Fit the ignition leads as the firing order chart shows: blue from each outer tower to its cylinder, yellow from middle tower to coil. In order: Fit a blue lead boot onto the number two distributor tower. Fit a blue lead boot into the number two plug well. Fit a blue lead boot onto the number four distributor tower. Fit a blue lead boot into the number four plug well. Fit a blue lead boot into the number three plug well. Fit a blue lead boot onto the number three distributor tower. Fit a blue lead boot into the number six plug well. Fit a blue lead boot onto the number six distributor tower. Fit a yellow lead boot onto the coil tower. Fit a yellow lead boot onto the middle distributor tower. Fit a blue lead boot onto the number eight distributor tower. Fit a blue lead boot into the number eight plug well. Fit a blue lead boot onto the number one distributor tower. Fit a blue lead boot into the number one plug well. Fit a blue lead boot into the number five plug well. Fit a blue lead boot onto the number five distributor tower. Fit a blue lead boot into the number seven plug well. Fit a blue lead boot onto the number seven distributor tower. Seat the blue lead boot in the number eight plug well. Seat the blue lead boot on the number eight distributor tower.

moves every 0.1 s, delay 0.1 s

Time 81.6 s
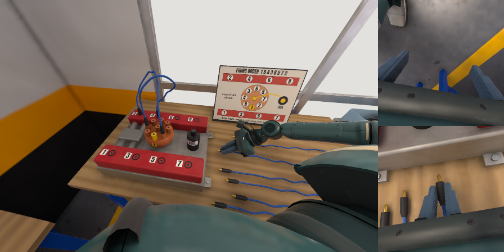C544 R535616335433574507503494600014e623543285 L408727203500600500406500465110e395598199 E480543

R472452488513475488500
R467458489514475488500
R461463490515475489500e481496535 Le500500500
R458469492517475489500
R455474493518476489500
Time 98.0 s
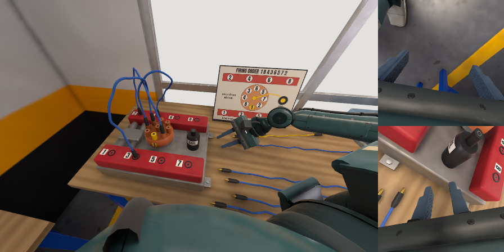C544 R531601330432572513463451579030e625542278 L408727203500600500406500465110e395598199 E480543

R520521479479522504500e506502473
R521521478479521504500e506503472
R520522477479521505500
R518522476480520505500
R515519478483517504500
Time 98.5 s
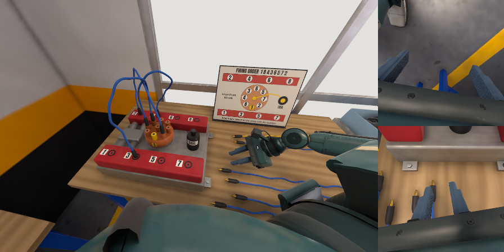C544 R543614316431571512508491599030e629542261 L408727203500600500406500465110e395598199 E480543

R509511487490510502500
hold
hold
hold
R493510502500499500495
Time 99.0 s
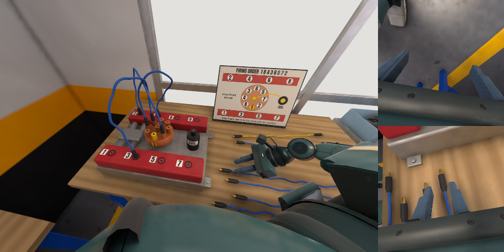C544 R545617313431571512517500599030e629542259 L408727203500600500406500465110e395598199 E480543

R486519504500498500500e496499534
R485521505500498500500e494498538
R486519504e493500534
R488516502
R491512501500500500475
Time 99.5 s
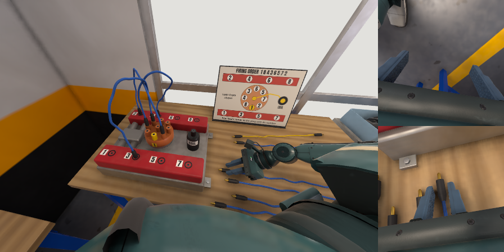C544 R538627315430571510515500599025e626542276 L408727203500600500406500465110e395598199 E480543

R496506501
R500500500
hold
R499500500500500500503
hold
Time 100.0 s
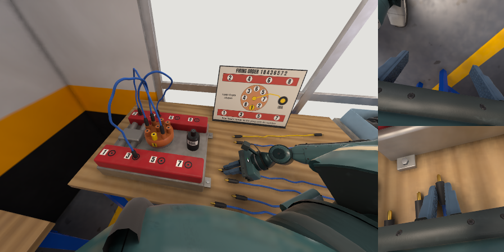C544 R537628315430571510515500599018e626542278 L408727203500600500406500465110e395598199 E480543

hold
R501500500500500500483
hold
hold
hold
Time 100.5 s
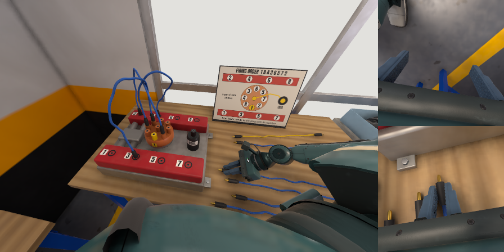C544 R537628315430571510515500599015e626542278 L408727203500600500406500465110e395598199 E480543

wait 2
R496485503501498499500
R493471508503496497500
R492467520509490492500
R492469533514484487500
R490471540516482484500
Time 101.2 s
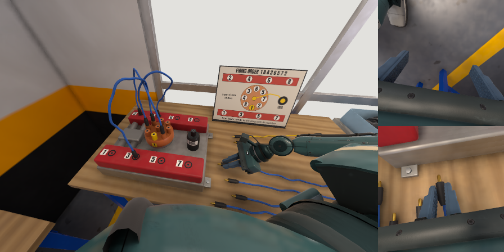C544 R534617321435576510503490599015e625542279 L408727203500600500406500465110e395598199 E480543

R487473541517482483500
R483475538517482484500
R481477535517482484500
R479479532517481484500e474490540 Le500500500
R476480530517481484500
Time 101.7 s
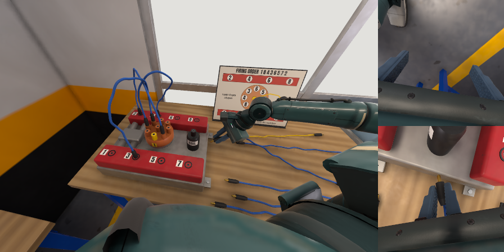C544 R526603342457588518462464585015e614540300 L408727203500600500406500465110e395598199 E480543

R475482527517482484500
R473484525517482484500
R472486523516482484500
R471487521516481483500
R470489519517481483500
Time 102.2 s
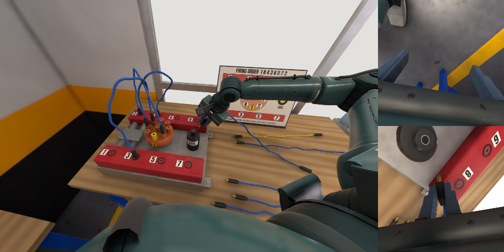C544 R512594357476591535424460551015e595533318 L408727203500600500406500465110e395598199 E480543

R470492517517482484500e463487520
R470494516516482484500e462487517
R470495516516481484500e464491514
R470498515517481484500e463494512
R471502514516481485500e463497510
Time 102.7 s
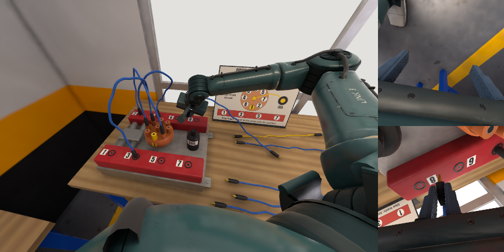C544 R497590365486583554404475513015e578528326 L408727203500600500406500465110e395598199 E480543

R474507515515483486500e470499507
R480510515513486488500
R488507509508491493500
hold
R501500500500500500500
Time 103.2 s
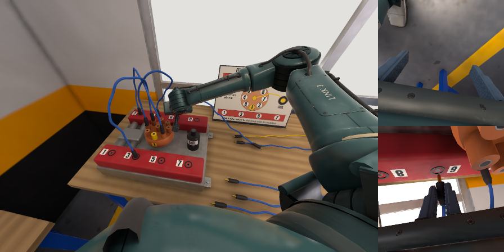C544 R484593372486571569402499482014e563528329 L408727203500600500406500465110e395598199 E480543

hold
R500500500
hold
hold
R500502501
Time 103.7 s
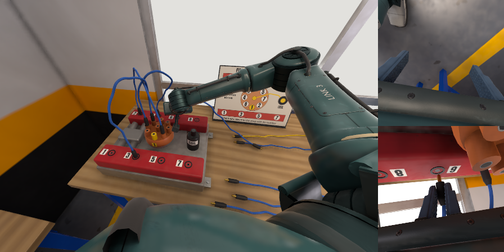C544 R484593372486571569402499482014e562528329 L408727203500600500406500465110e395598199 E480543

R500504502
R500505501
R500505500
R500507500
R500509500
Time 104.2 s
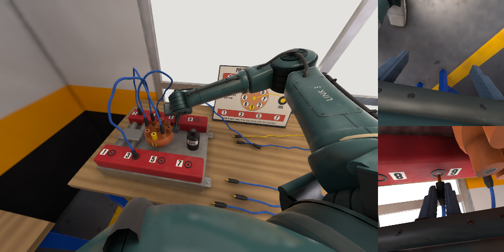C544 R484595373486571569402499482014e562529329 L408727203500600500406500465110e395598199 E480543

R500506500
hold
hold
R500509499
R501515499
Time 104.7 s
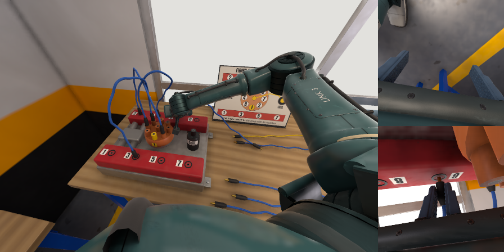C544 R484597373486570570402499482014e562531330 L408727203500600500406500465110e395598199 E480543

R501517499
R501517499
R501516499
R501512499
R501506499e498497500
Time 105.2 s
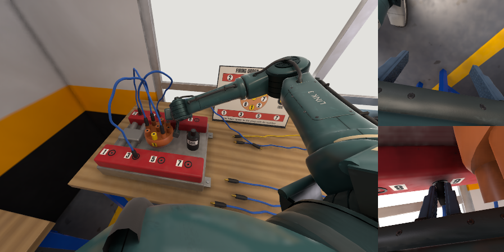C543 R484600374486569571402498482015e561533330 L408727204500600501406500465110e395598199 E480543

R500500500
R500499500
R500498500
hold
hold
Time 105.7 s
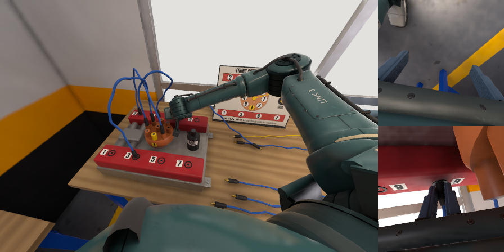C544 R484600373486571569402499482015e561532330 L408727203500600500406500465110e395598199 E480543

R500498499500500500513
hold
hold
hold
R501498497
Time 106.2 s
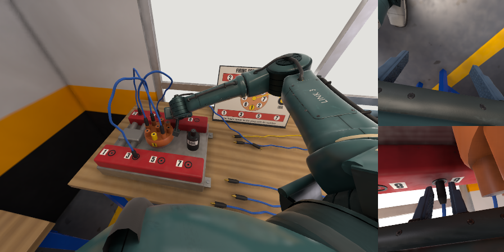C544 R484599373486571569402499482028e561532330 L408727203500600500406500465110e395598199 E480543

R503487487
R509478480498498499500
R526479483494493497500
R542486490489488496500e552484483
R552498492486484494500e559488477
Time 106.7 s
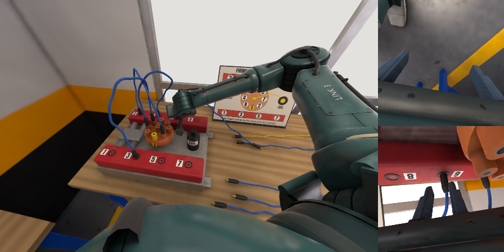C544 R493591366484575564403501475028e576525325 L408727203500600500406500465110e395598199 E480543

R554508490484481491503
R555514485483480489500
R554518481483481487500
R554520477483481485500
R554520476484482484500
